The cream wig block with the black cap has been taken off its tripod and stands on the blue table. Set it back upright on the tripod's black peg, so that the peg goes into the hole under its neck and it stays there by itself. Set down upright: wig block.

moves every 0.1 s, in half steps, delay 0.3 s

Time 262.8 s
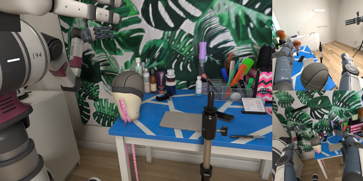C519 R479481325526507596594522473126t500425645i523574647m500574647r477574647e392468238 L455497487573507432432515428126t500576645i523426647m500426647r477426647e399563492

hold
Lt500502499i500498499m500498499r500498499
Lt500510494i500490495m500490495r500490495
Lt500519487i500480489m500480489r500480489
Lt500523482i500478486m500478486r500478486
Lt500519485i500481487m500481487r500481487
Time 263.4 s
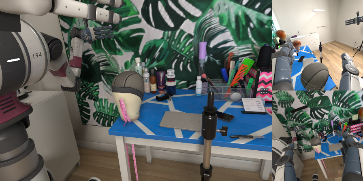C519 R479481325526507596594522473126t500425645i523574647m500574647r477574647e392468238 L455497487573507433432515428126t500577644i523425646m500425646r477425646e399563492

Li500489491m500489491r500489491
hold
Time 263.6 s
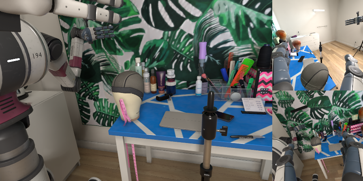C519 R479481325526507596594521473126t500425645i523574647m500574647r477574647e392468238 L455497487573507433432515428126t500587638i523412640m500412640r477412640e399563492

hold
L501502501t500499501i500500499m500500499r500500499
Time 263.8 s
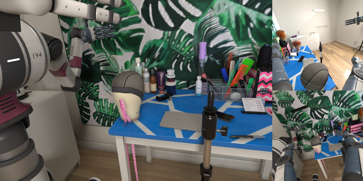C519 R479481325526507596594521473126t500425645i523574647m500574647r477574647e392468238 L455497487573507433432515428126t500598629i523401631m500401631r477401631e399563492

L514514508499504504500t500494505i500506504m500506504r500506504e484494502
L532530516498508511500i500506503m500506503r500506503e466486507
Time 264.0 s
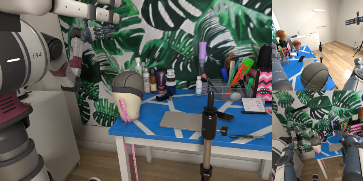C519 R479481325526507596594521473126t500425645i523574647m500574647r477574647e392468238 L455497487573507433432515428126t500602626i523398629m500398629r477398629e399563492

L545546523496510516500t500494505i500506503m500506503r500506503e449474513
L552558527496512519500t500499501i500501500m500501500r500501500e447464519
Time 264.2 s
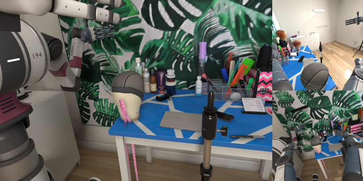C519 R479481325526507596594521473126t500425645i523574647m500574647r477574647e392468238 L456497488573507432432515428126t500601626i523400630m500400630r477400630e399563492

L552572529495512520500t500494505i500502502m500502502r500502502e468466519
L552582529496512521500t500497502i500501501m500501501r500501501e479468519
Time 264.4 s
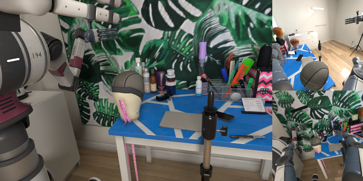C519 R479481325526507596594521473126t500425645i523574647m500574647r477574647e392468238 L460501490570510429429510431126t500597630i523405633m500405633r477405633e395561492

L545590528498510520500t500496502i500503502m500503502r500503502e491476516
L535596524499508518500t500493504i500506503m500506503r500506503e491478513
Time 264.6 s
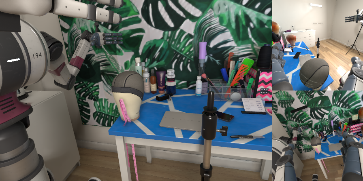C519 R479481325526507596594521473126t500425645i523574647m500574647r477574647e392468238 L465508493565514425424504435126t500596631i523407634m500407634r477407634e390558494

L523600519499506516500t500492505i500506503m500506503r500506503e480478509
L512600517500504514500t500502499i500499499m500499499r500499499e472472509
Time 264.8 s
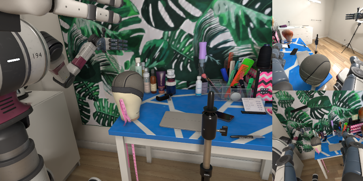C519 R479481325526507596594521473126t500425645i523574647m500574647r477574647e392468238 L470515495562516423422499437126t500594633i523407635m500407635r477407635e388554496

L500602514503500514500e466472507
L489602512506496511500e462478500
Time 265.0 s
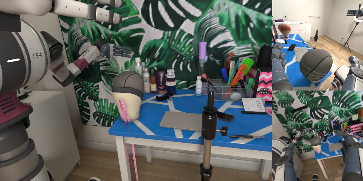C519 R480481325526507596594521473126t500425645i523574647m500574647r477574647e392468238 L474528498557520420420491441126t500590635i523411636m500411636r477411636e387552498

L475600509510492507500e449476493
L463594507513490504500e437468491
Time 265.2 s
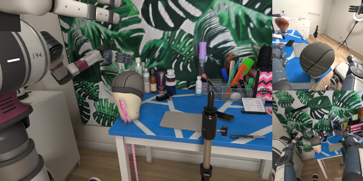C519 R479481325526507596594521473126t500425645i523574647m500574647r477574647e392468238 L475536499555521419419488442126t500588636i523412637m500412637r477412637e385549499

L456590503517484499500e421432497
L458584499521478495500e414386507
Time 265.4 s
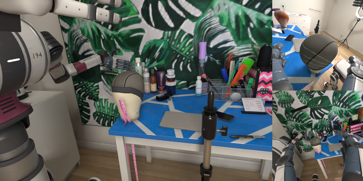C519 R480481325526507596594522473126t500425645i523574647m500574647r477574647e392468238 L473550501555526420421486441126t500592634i523409635m500409635r477409635e381547499

L463578487520474491500e431368509
L474576475512470487500e458400504
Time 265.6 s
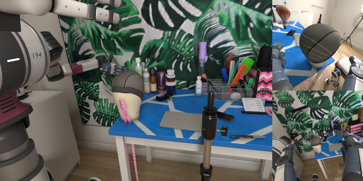C519 R479481325526507596594522473126t500425645i523574647m500574647r477574647e392468238 L469561502558530424423488437126t500593633i523409635m500409635r477409635e374544498

L489580462504470484500e477450498
L497586451497472483500e490500493
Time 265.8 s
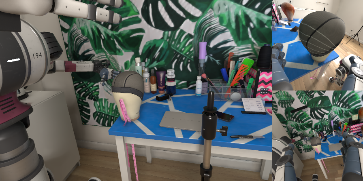C519 R479481325526507596594521473126t500425645i523574647m500574647r477574647e392468238 L465570501565534432429496430126t500593633i523409635m500409635r477409635e365532498

L504586440489476482500e501540490
L508582436487480482500e509564487
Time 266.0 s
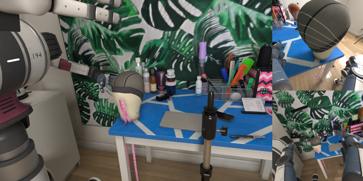C519 R479481325526507596594521473126t500425645i523574647m500574647r477574647e392468238 L463578498574532441437502422126t500593633i523409635m500409635r477409635e360521499

L509572443487484485500e512560487
L505558453488488486500e518556489
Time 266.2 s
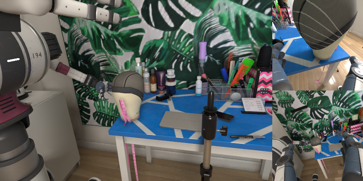C519 R479481325526507596594521473126t500425645i523574647m500574647r477574647e392468238 L463587492581525448445504417126t500593633i523409635m500409635r477409635e359521498

L505542466490494490500e518538495
L503528476494496495500e518524501
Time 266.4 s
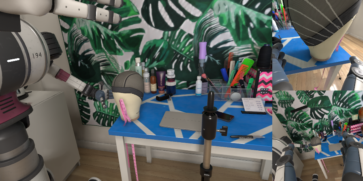C519 R479481325526507596594521473126t500425645i523574647m500574647r477574647e392468238 L464596486586517452451503413126t500593633i523409635m500409635r477409635e360528497

L501514487
L501504496
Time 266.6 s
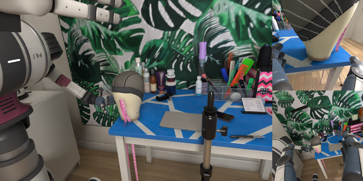C519 R480481325526507596594521473126t500425645i523574647m500574647r477574647e392468238 L465602481589510455455501411126t500593633i523409635m500409635r477409635e362534495

hold
hold
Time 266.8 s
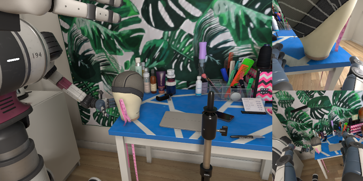C519 R479481325526507596594521473126t500425645i523574647m500574647r477574647e392468238 L465604479590508456456500410126t500593633i523409635m500409635r477409635e364537495

L518506492t500499501i500501501m500501501r500501501e516508507
L538510483t500498502e534512516
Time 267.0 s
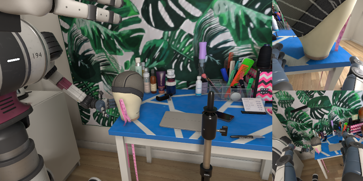C519 R480481325526507596594522473126t500425645i523574647m500574647r477574647e392468238 L465604479590508456456500410126t500593633i523409635m500409635r477409635e364538495

L552508477i500503502m500503502r500503502e546512521
L556506473t500492506i500508506m500508506r500508506e550510522
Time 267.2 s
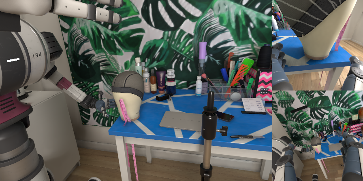C519 R479481325526507596594521473126t500425645i523574647m500574647r477574647e392468238 L466604479590508456456500410126t500593633i523409635m500409635r477409635e364537495

L551504474t500497502i500501501m500501501r500501501e547508520
L542502479t500490506i500505503m500505503r500505503e539502517
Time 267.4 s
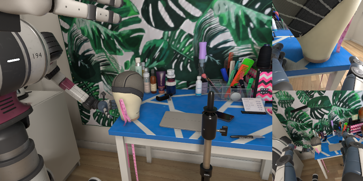C519 R480481325526507596594521473126t500425645i523574647m500574647r477574647e392468238 L471606477590508456456500410126t500592634i523410636m500410636r477410636e367539497

L529500486t500495503i500505503m500505503r500505503e529500513
L517500491i500504503m500504503r500504503e522500509
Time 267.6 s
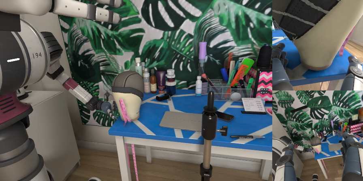C519 R479481325526507596594521473126t500425645i523574647m500574647r477574647e392468238 L477606473590508456456500410126t500589637i523413639m500413639r477413639e373540499

L510498495t500498502i500503503m500503503r500503503
Lt500498502i500504503m500504503r500504503
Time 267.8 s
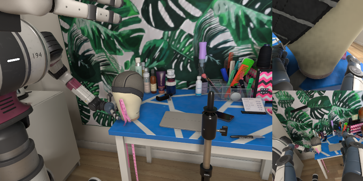C519 R480481325526507596594522473126t500425645i523574647m500574647r477574647e392468238 L481606472590508456456500410126t500585639i523415639m500415639r477415639e377540501

L500500500t500497502
Lt500492503i500506502m500506502r500506502
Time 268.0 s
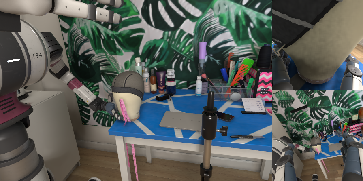C519 R480481325526507596594521473126t500425645i523574647m500574647r477574647e392468238 L483606471590508456456500410126t500584640i523417641m500417641r477417641e379540502

Lt500496502i500504502m500504502r500504502
Li500504503m500504503r500504503
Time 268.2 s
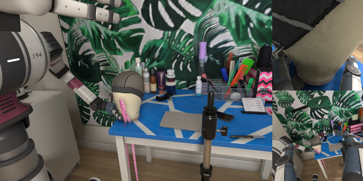C519 R479481325526507596594521473126t500425645i523574647m500574647r477574647e392468238 L483606471590508456456500410126t500583641i523419643m500419643r477419643e380540502

Li500498499m500502502r500502502
L500500500499500499500t500498502m500505502r500505502
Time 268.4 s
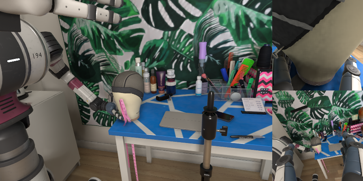C519 R480481325526507596594521473126t500425645i523574647m500574647r477574647e392468238 L483606471590508456456500410126t500579643i523422644m500423644r477423644e380540502

Lt500496502m500507501r500507501
Lt500495501
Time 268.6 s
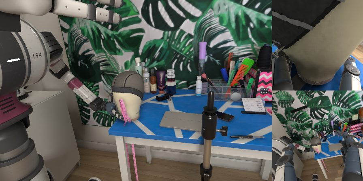C519 R479481325526507596594521473126t500425645i523574647m500574647r477574647e392468238 L483606471590508456456500410126t500579643i523422645m500424646r477424646e380540502

Lt500495501i500499500m500504500r500504500
Lm500498499r500503499
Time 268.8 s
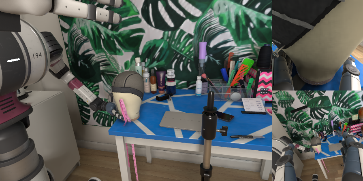C519 R479481325526507596594521473126t500425645i523574647m500574647r477574647e392468238 L483606471590507456456500410126t500578644i523421644m500427647r477427647e380540502

Lt500496500i500499500m500498500r500503500
Lt500496500r500504500
Lt500496500r500504500
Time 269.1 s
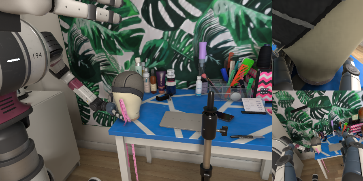C519 R480481325526507596594521473126t500425645i523574647m500574647r477574647e392468238 L483606471590507456456500410125t500573645i523420643m500430647r477432647e380541502

Lt500497500r500501500
Lt500493503i500506503m500505502r500503501
Lt500482504i500512504m500511503r500510502
Lt500471505i500517506m500516504r500516503
L500500500t500471504i500513505r500516503
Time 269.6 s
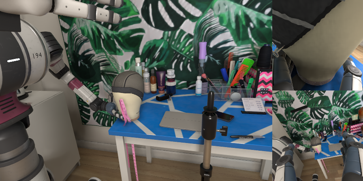C519 R480481325526507596594521473126t500425645i523574647m500574647r477574647e392468238 L483606471590507456456500410124t500569645i523420643m500428647r477435647e380541502

Lt500470503i500512504m500516503r500517502
hold
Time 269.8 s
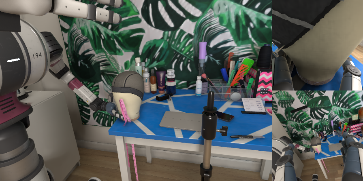C519 R479481325526507596594521473126t500425645i523574647m500574647r477574647e392468238 L483606471590507456456500410120t500568646i523424645m500430647r477435647e380541502

hold
L503498506
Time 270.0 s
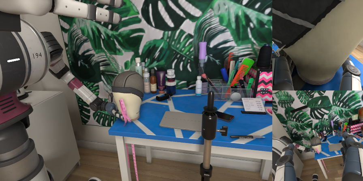C519 R479481325526507596594521473126t500425645i523574647m500574647r477574647e392468238 L483606471589507456456500410118t500567646i523425646m500431648r477436647e380541502

L506496514
L511494527
L514492538
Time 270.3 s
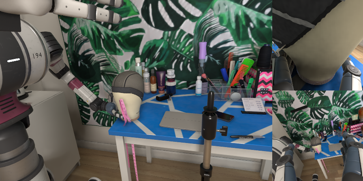C519 R479481325526507596594521473126t500425645i523574647m500574647r477574647e392468238 L483606471589507456456500410118t500567646i523426646m500432647r477437647e380541502

L519492547500498500500
L522494553t500469503i500509503m500513503
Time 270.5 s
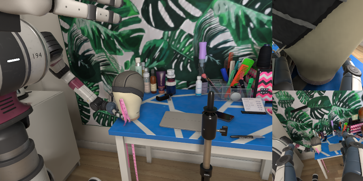C519 R480481325526507596594522473126t500425645i523574647m500574647r477574647e392468238 L483606473589508456456500410118t500568646i523426646m500432648r477437647e381540503

L523494554
L525492556
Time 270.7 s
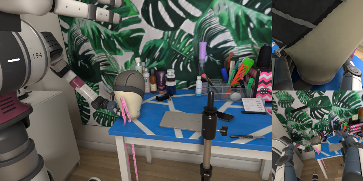C519 R480481325526507596594521473126t500425645i523574647m500574647r477574647e392468238 L484606476589508456455500410118t500568646i523427646m500432648r477437647e382539504

L526492557
L525494556
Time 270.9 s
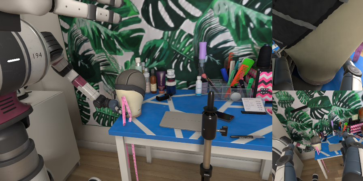C519 R480481325526507596594521473126t500425645i523574647m500574647r477574647e392468238 L486606482589508455455500411118t500569645i523427646m500433648r477438647e385538505

L523494557
L522494559
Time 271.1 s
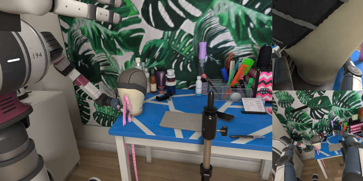C519 R480481325526507596594521473126t500425645i523574647m500574647r477574647e392468238 L489606488589508455455500411118t500569645i523427646m500433648r477438647e388538506

L520494549
L517494540
